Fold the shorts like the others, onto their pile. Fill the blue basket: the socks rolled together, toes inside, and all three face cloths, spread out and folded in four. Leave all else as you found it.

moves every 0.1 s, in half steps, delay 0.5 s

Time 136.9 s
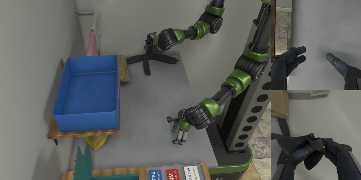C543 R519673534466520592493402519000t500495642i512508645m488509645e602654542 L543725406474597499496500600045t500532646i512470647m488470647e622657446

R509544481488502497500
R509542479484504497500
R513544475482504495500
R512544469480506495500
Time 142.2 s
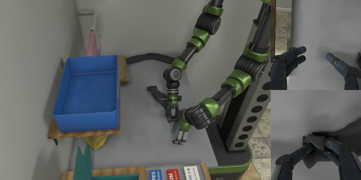C543 R546748460500600500496500600015t500484644i512516646m488516646e597651533 L543725406474597499496500600045t500532646i512470647m488470647e622657446

R504506496t500488501i500509500m500509500
R504506496t500495500i500504500m500504500
R504506496t500508499i500494500m500494500
R504504496t500516497i500487498m500487498
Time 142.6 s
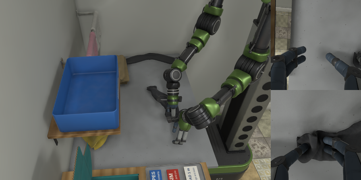C543 R545748459500600500496500600040t500471645i512528646m488528646e596650532 L543725406474597499496500600045t500532646i512470647m488470647e622657446

R504504496t500520495i500483497m500484497
R504504496t500511498i500491499m500491499
R502502494t500503500i500496500
R502500494t500495502i500503501m500503501
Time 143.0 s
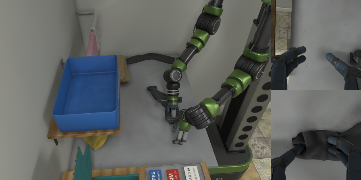C543 R546748458500600500496500600052t500465645i512534646m488534646e595650531 L543725406474597499496500600045t500532646i512470647m488470647e622657446

R504500494t500492503i500506502m500505502
R504502494t500481503i500516502m500516502
R504502496t500490503i500508502m500507502
R504504496t500483502i500515501m500515501
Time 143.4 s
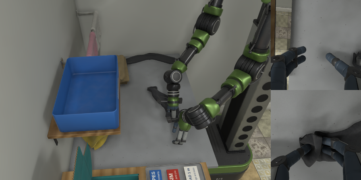C543 R546749457500600500496500600022t500482642i512521645m488521644e595649530 L543725406474597499496500600045t500532646i512470647m488470647e622657446

R504504496t500490501i500508500m500508500
R504506496t500481500i500517500m500517500
R504506496t500488500i500509500m500510500
R504506496t500482499i500516499m500517499
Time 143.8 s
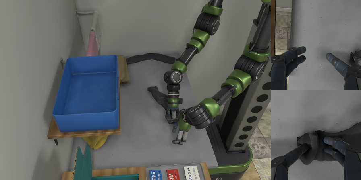C543 R546748455500600500496500600043t500470645i512530646m488530646e594649529 L543725406474597499496500600045t500532646i512470647m488470647e622657446

R504504496t500487499
R504504496t500485499i500514499m500515499
R504504496t500488499i500513499m500513499
R504502496
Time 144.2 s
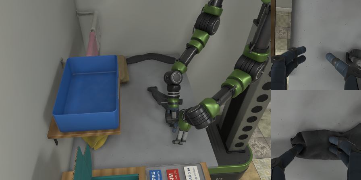C543 R546748454500600500496500600069t500456645i512542647m488542646e594648528 L543725407474597499496500600045t500532646i512470647m488470647e622657446

R504502496t500493499i500509499m500509499
R504502496t500498500i500502500m500502500
R504502494t500509502i500492502m500492502
Rt500517502i500485502m500484502
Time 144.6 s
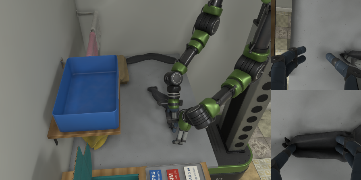C543 R546748453500600500496500600097t500441645i512556646m488556646e593647526 L543725406474597499496500600045t500532646i512470647m488470647e622657446

Rt500524501i500480502m500479502
Ri500484501
Rt500513499i500488500m500488500
Rt500508499i500490499m500490499
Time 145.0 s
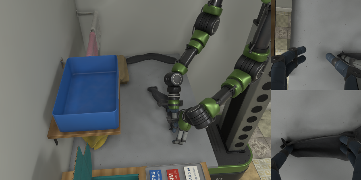C543 R546748452500600500496500600103t500440645i512559646m488561646e592647525 L543725407474597499496500600045t500532646i512470647m488470647e622657446

Ri500492499m500491499
Ri500493499
R504500504t500502500i500497500m500497500
R504494506t500498500i500501500m500501500
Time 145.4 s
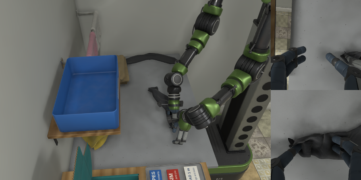C543 R546748451500600500496500600065t500461646i512542647m488543647e592647525 L543725406474597499496500600045t500532646i512470647m488470647e622657446

R504482506t500495500i500505500m500504500
R502470504t500494500i500506500m500505500
R500458502
R502454502
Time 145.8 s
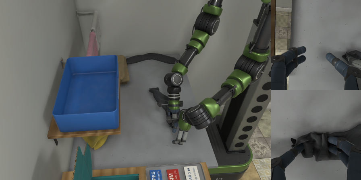C543 R546748451500600500496500600054t500464645i512535646m488536646e592647525 L543725406474597499496500600045t500532646i512470647m488470647e622657446

R502456502
R502460502t500500501i500499500
R500468508i500499500
R497474512t500501500m500499500
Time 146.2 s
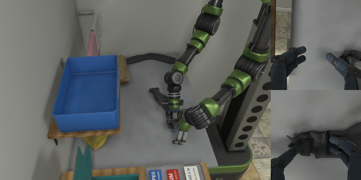C543 R546745451500600500496500600063t500459645i512540646m488540646e594648528 L543725406474597499496500600045t500532646i512470647m488470647e622657446

R492482527500498500500t500503500i500498500m500497500
R486486541500496500500t500501500i500499500m500499500
R481486557t500501500
R476486569500496500500i500499500m500499500
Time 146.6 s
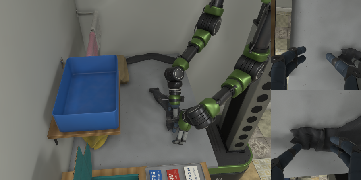C543 R546738451500600500496500600065t500458645i512540646m488540646e597650531 L543725406474597499496500600045t500532646i512470647m488470647e622657446

R471488584500494500500t500501500
R465488594500494500500i500498500
R462488604500494500500t500503500i500498500m500498500
R460488612500494500500t500501500i500499500m500499500
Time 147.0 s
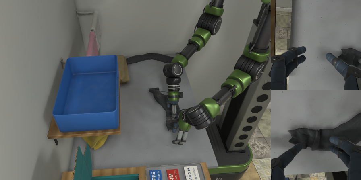C543 R544735457500600500494500600062t500460645i512539646m488539646e598651535 L543725406474597499496500600045t500532646i512470647m488470647e622657446

R457488619500494500500t500503500i500498500m500498500
R457490623500494500500t500501500
R453490627502494500500i500499500
R455492627502494500500i500499500
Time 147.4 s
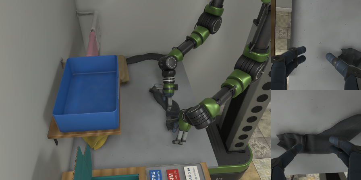C543 R539734471500600500491500600060t500461645i512538646m488538646e601654542 L543725406474597499496500600045t500532646i512470647m488470647e622657446

R455490625502494500500
R455492623500494500500t500501500i500499500m500499500
R457492619502494502500t500503500i500498500m500498500
R460494612502494502500t500501500i500499500m500499500
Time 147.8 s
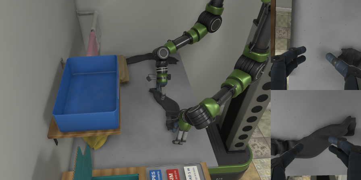C543 R531732490500600500488500599056t500463645i512536646m488536646e602655548 L543725406474597499496500600045t500532646i512470647m488470647e622657446

R464494602502494500500t500502500i500498500m500498500
R465494594502494500500t500501500
R471494582500494500500t500503500i500498500
R476496569t500501500m500499500
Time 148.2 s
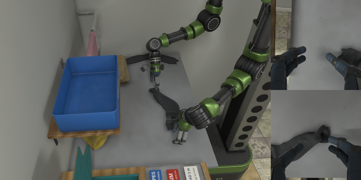C543 R524731510500600499485501599055t500464645i512536646m488536646e601655552 L543725407474597499496500600045t500532646i512470647m488470647e622657446

R481496553500496500500m500499500
R486498539502496500500
R493498524
hold
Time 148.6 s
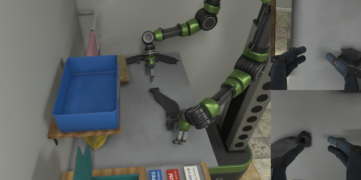C543 R518730526500600500481500598051t500466646i512534646m488534646e598654555 L543725407474597499496500600045t500532646i512470647m488470647e622657446

hold
hold
R502500498496502500500 L502500506504500498500
R504500494494504500500 L501500512508500496500
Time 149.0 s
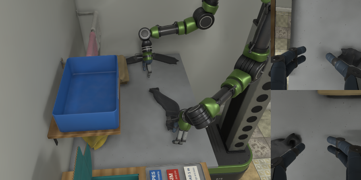C543 R515730533500600500479500598050t500466646i512533646m488534646e595654556 L543725407474597499496500600045t500532646i512470647m488470647e622657446

R507502486490506499500 L501504524512502493500
R509504479488506499500 L500508534514502491500
R512506473486506499500 L501512548517502489500
R514508467486508499500 L501514556519502489500
R518510461484508499500 L502516564519502489500
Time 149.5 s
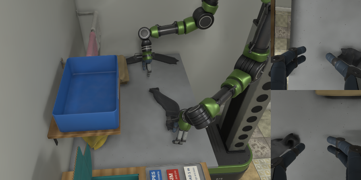C543 R515730533500600499480501598050t500466646i512533646m488534646e595654556 L543725407475597501496498600045t500532646i512470647m488470647e622657445

R520510459484510497500 L502518570521504487500
R520512457482510497500 L500520574521504487500
R520512457482510497500 L500522576521504487500
R518514457482510499500 L502522574521502487500
